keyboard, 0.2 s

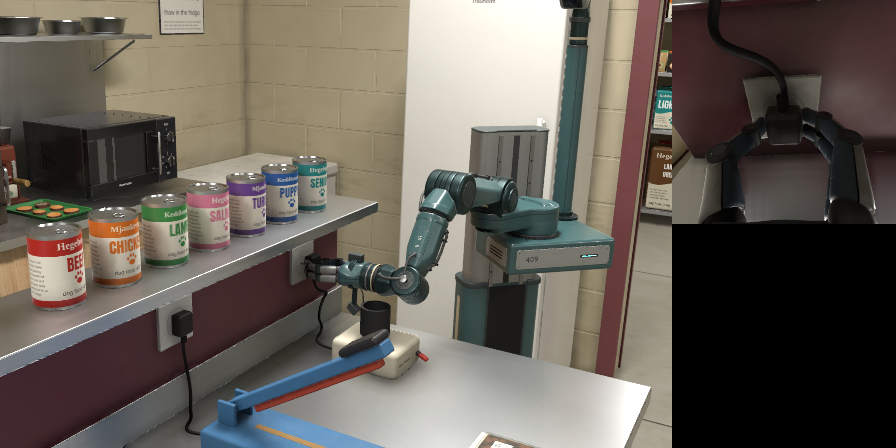R -36 525 1565, -86 -1 52, -52 -1 -86, 30, tips 0 -22 122, 10 22 123, -10 22 123. Camera 1594, 0 27 96, 100 -2 0

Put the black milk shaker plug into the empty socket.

> a3 w1 x16 thumb 0 12 -12 index 0 -11 -8 middle 0 -10 -7
